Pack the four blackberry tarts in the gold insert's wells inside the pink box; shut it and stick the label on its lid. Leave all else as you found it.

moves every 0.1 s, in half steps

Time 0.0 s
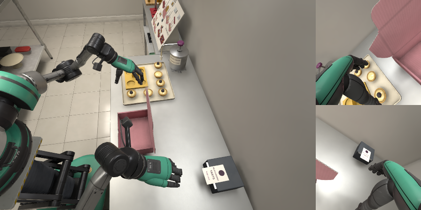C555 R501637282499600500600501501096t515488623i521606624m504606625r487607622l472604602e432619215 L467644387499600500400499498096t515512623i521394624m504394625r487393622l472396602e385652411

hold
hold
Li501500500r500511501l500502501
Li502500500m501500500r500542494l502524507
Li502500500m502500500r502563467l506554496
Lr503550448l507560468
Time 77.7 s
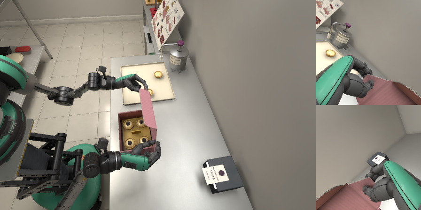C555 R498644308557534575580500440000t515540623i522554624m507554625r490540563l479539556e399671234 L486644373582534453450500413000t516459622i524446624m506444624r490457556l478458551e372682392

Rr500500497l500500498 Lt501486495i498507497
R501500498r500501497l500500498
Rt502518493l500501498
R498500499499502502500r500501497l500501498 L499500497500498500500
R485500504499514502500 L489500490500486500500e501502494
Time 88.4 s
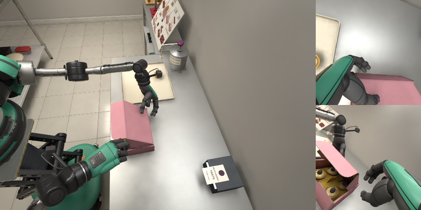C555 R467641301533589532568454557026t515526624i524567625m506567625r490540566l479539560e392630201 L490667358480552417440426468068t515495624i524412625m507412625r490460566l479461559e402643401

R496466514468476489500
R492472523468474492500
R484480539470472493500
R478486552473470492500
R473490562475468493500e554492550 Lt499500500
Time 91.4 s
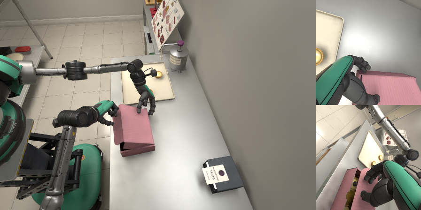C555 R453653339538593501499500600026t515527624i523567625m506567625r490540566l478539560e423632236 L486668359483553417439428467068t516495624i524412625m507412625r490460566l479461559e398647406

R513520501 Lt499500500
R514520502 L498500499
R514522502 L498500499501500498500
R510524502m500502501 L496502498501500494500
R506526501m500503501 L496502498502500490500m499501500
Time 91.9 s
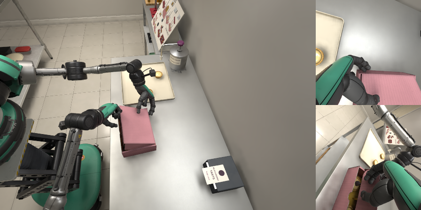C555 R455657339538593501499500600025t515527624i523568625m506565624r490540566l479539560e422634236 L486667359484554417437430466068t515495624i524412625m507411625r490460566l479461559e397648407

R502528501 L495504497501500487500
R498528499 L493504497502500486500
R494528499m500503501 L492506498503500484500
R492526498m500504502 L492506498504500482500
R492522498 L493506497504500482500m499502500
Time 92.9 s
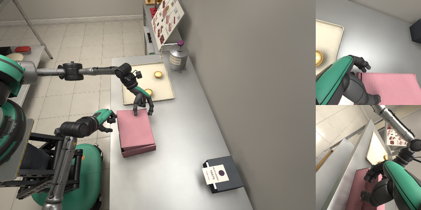C555 R449663336536593504499496600027t515527624i523568625m506569626r490540566l479539560e419638231 L484669358499560420422449463069t517496624i524412625m506412625r490460566l479461559e388655413

R506484459519494516500m500498499 L495506497503500484500t495499500
R512484455520494518500 L495508497505500480500m501499500
R515484454520494518500 L492508498505500480500
R515484454520494518500 L492506498503500479500
R515486454522492519500 L492508498504500478500t496500500
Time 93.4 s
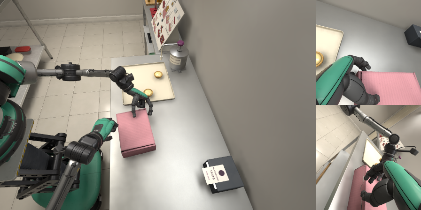C555 R451660325521595522495478597026t515527624i523568625m506568626r490540566l479539560e411639219 L483671358508562422415463462068t515495625i524412625m507412625r490460566l479461559e383659416

R515484454522492519500 L494508499504500478500
R515484454522494519500e472500469 L496506500503500484500
R517486455520494518500 L499500502
R522488457519496516500 L506488501501502498500t496499499
R529490461520498514500 L514472502503504499500
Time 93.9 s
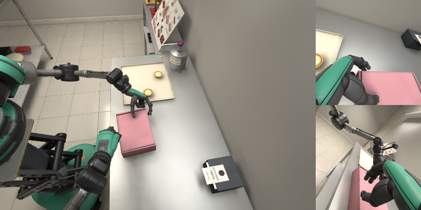C555 R455656315506591540495460591026t515527624i523568625m506568626r490540566l479539560e404640212 L483670358513562423412472462068t513494624i524412625m507412625r490460566l479461559e379661418

R548496463519502511500 L514464502507512494500t499500499
R569500461518506508500 L510468502509522491500t502501500
R588504464518510504500 L508472502512530488500t503501501
R600506465517512501500 L510470502513532486500
R606510466518514500500e524516533 L511468501514534484500
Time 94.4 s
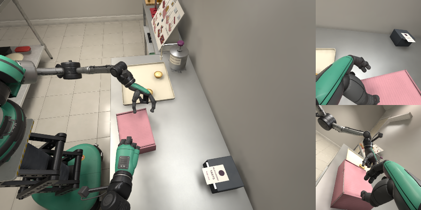C555 R472656307505585553502447585026t515527624i523568625m506568626r490540566l479539560e405645215 L485663359504568426404481477068t514495625i524412625m507412625r490460566l479461559e385656417

R606510466518516500500e529510538 L509468500514534484500
R606508466516516499500 L509468500516536485500
R606508466516516499500 L509468500516536485500
R606506466516516499500 L509468500516534485500
R601508468516516499500 L507468499513534486500
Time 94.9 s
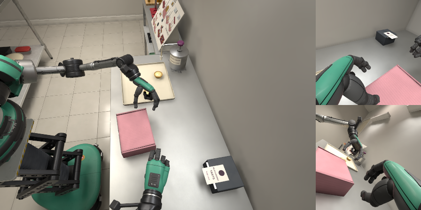C555 R499658298512575564513434574026t515527624i523568625m506568626r490540566l478539560e414647228 L487656359492576436400495506068t515495625i524412625m507412625r490460566l479461559e391650414

R580504475513512500500 L504470502513532486500
R556504484509508500500 L497472505512530488500
R528500491 L478478518511524490500
R510500498 L456484532508518493500
L431494549e448510555
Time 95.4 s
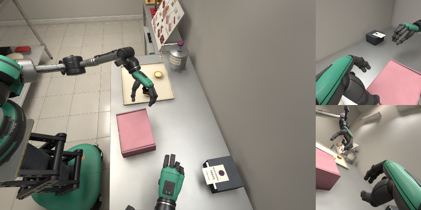C555 R511659294516571569517429569026t515527624i523568625m506568626r490540566l479539560e420643239 L482650364486583447405503530068t515495625i524412625m507412625r490460566l479461559e393646415

L412496561
L402500567
L400500568
L402500567
L407500562
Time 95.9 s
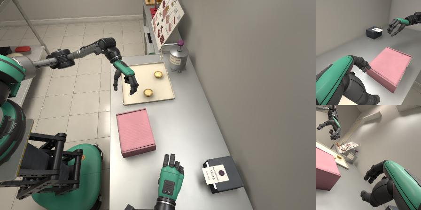C555 R511659295517571569517429569026t515527624i523568625m506568626r490540566l479539560e420643239 L459650380487584447405504530068t515495625i524412625m507412625r490460566l479461559e372649431

L424500550
L445500536
L471500520
hold
hold
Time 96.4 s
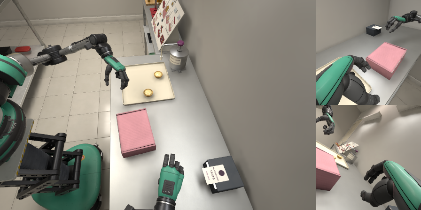C555 R511659294517571569517429569026t515527624i523568625m506568626r490540566l479539560e420643239 L449650387486584447405503530068t515495625i524412625m507412625r490460566l479461559e359647438

hold
hold
B502498500
B507493500
B514486500
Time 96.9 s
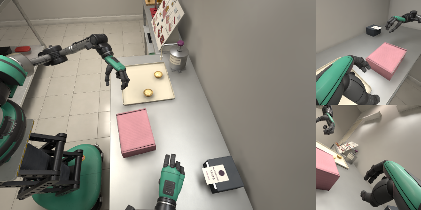C555 R512658294517571568516429569026t515527624i523568625m506568626r490540566l479539560e421643238 L450649386486583447405504530068t515495625i524412625m507412625r490460566l479461559e361647437

B522478500
B529472500
B534467500
B537464500
B538462500
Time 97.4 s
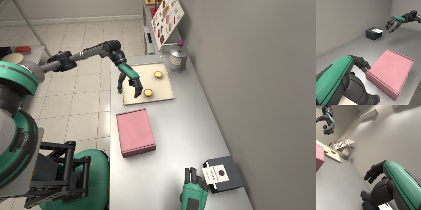C555 R529659282517571569517429569026t515527624i523568625m506568626r490540566l479539560e438643226 L467650374486584447405503530068t515495625i524412625m507412625r490460566l479461559e377647425

B537463500
B534466500
B530470500
B525476500
B518483500
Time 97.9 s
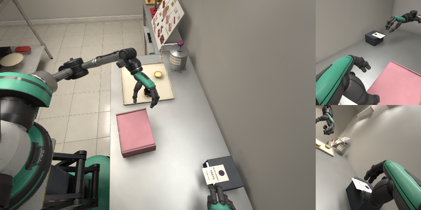C555 R549659268517571569517429569026t515527624i523568625m506568626r490540566l479539560e456643213 L487650360486584447405503530068t515495625i524412625m507412625r490460566l479461559e395647412

B509491500
hold
hold
R495494502
hold
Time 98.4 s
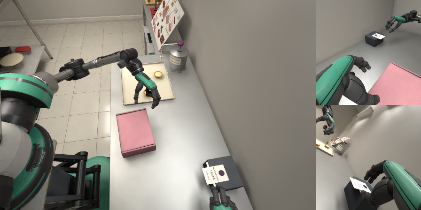C555 R549658267517571569517429569026t515527624i523568625m506568626r490540566l479539560e459643211 L487650359486584447405503530068t515495625i524412625m507412625r490460566l479461559e398647410

hold
hold
hold
hold
hold
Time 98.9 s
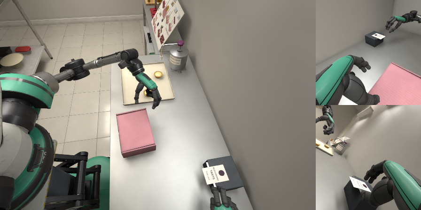C555 R550658267517571569517429569026t515527624i523568625m506568626r490540566l479539560e459643211 L488650359486584447405503530068t515495625i524412625m507412625r490460566l479461559e398647410

hold
R499520511500502500500
R500540524
R499546535500502500500
R500536538
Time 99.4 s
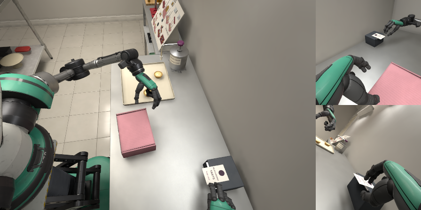C555 R550664271517571568518429569026t515527624i523568625m506568626r490540566l479539560e459646213 L488650359486584447405503530068t515495625i524412625m507412625r490460566l479461559e398647410

R500520538500502500500
R501510536
R502500534
R501500531
R502498519
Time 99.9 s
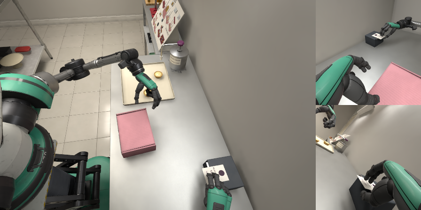C555 R551667280518571568518429568026t515527624i523568625m506568626r490540566l479539560e459648217 L488650359486584447405503530068t515495625i524412625m507412625r490460566l479461559e398647410

R501500507
hold
Rt500502500i500499500m501497499
Rt500504500i500497500m501494499
Rt500504500m500495500
Rt500504500i500497500m500496500
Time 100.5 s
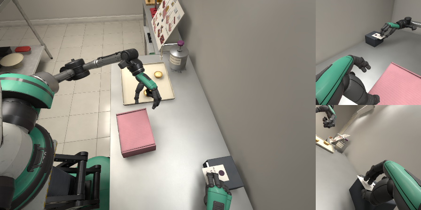C555 R551667281518571568518429568019t515530624i523565625m507563625r490540566l479539560e459648218 L488650359486584447405503530068t515495625i524412625m507412625r490460566l479461559e398647410

Rt500504500i500497500m500496500
Rt500504500i500497500m500495500
Rt500504500i500496500m500495500
Rt500504500m499500500
Rt500504500i500496500
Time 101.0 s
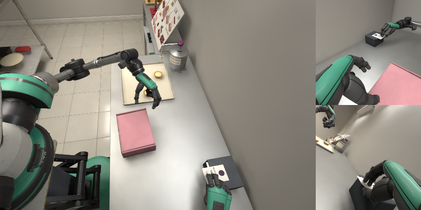C555 R551667280518571568518429568008t515536624i523560625m506559625r490540566l479539560e459648218 L488650359486584447405503530068t515495625i524412625m507412625r490460566l479461559e398647410

Rt500504500i500496500
Rt500504500i500496500
Rt500504500i500496500m501500500
Rt500504500i500496500
Rt500502499i500499499m500498499l500500499
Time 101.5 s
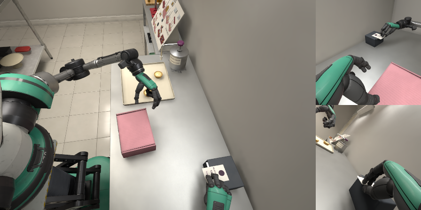C555 R551667280518571568518429568001t516541625i524555626m506560625r490540566l478539560e459648218 L488650359486584447405503530068t515495625i524412625m507412625r490460566l479461559e398647410

Rt500505498i499498499m500496499r500500498l500500498
Rr500500497l501500497
Rt500506498i499496499m500495499r500500497
Rr500500497l501501497
R498498499r500500497 L500500500500502500500t500499500i500503500m500503500
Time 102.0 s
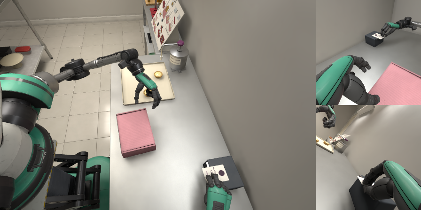C555 R551667281518571568518429568000t515542624i523555625m507558626r490540562l479540556e459648218 L488650359486584447405503530068t515495625i524412625m507412625r490460566l479461559e398647410

R496490498t501507498i500497499l500501498 L499498497504508495500t500494500i500508500m500508500
R494478499t501508497i500496499m499495498r500501498l500501498 L498498495508518493500t500490500i500512500m500512500
R490462498t502509497r500501498 L496496494512526488500t500490500i500512500m500512500
R488450497t501509496i499495498m500495497r500501497l500501498 L496496494515532487500t500490500i500512500m500512500
R483448503t501509497l500501498e493492468 L496496494516534485500t500491500i500512500m500512500
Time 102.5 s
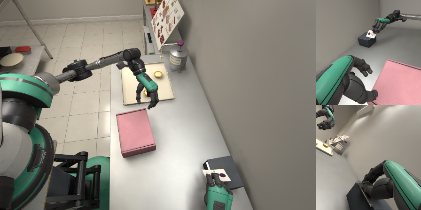C555 R549660280518571568518429569000t515544623i524554625m506556625r490541558l478541553e458648214 L487649358484589457413507548038t515482625i524429626m507429625r490460566l479461559e402648409

R474452514m500496498r500501498e488496464 L496496494516534485500t500490500i500511500m500512500
R450468532i499495498l500500499 L496496494516534485500t500489500i500506500m500505500
R427484548r500501499l500500499 L494496493518534486500t500497500
R409498561t501508497r499501499 L494496493517534488500t501494498i499505499m500504499r500500499l500500499
R405498566503498499500 L494498493515534487500t500497500i500502500m500502500r500499500l500500501
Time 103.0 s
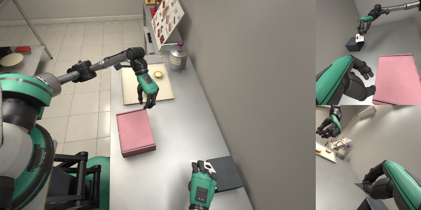C555 R533655291518571568518430569000t515544623i524554625m506556625r490542556l478542551e452651203 L486649357485596475432508573017t515471624i523439625m507438625r490460566l479461559e408647406

R402498569e470512464 L494496495516536485500t500497500i500501500m500501500l500500501
R402498569 L494498495516536485500t500494499i500502499m500501499r500500499l500500499
R402500569500498500500 L494496493516534485500t500499500i500499500m499500500r500501500l500500499
R402500567 L494498493515532487500t500499500
R404498568500496500500 L494498493515534487500m500499501r500500501l500500501
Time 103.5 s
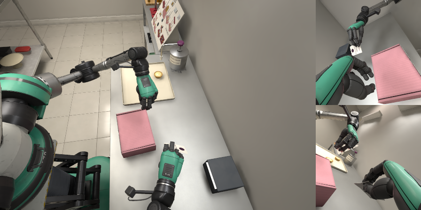C555 R512655306518571568518430569000t515544623i524554625m506556625r490542556l478542551e446652196 L485649356491599489455506589014t515468624i524439625m506439625r490460566l479461559e413645404

R404498568e503480488 L495498496515532487500
R403500570 L495498496512526488500
R402500567 L495498496508518493500
R402500567500498500500e516490514 L496498498504510495500
R403498565e505534531 L500498500503504499500
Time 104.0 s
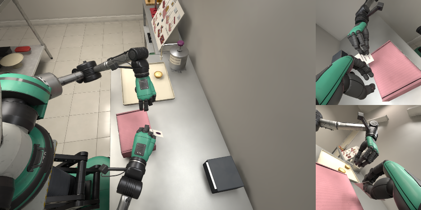C555 R485655325516571568516430569000t515544623i524554625m506556625r490542556l478542551e449646195 L484648356499600500474500597014t515468624i524439625m506438626r490460566l478461560e416644403

R408500565502498501500e495570548
R415500560 L500500500
R432502541
R452504517
R476508489
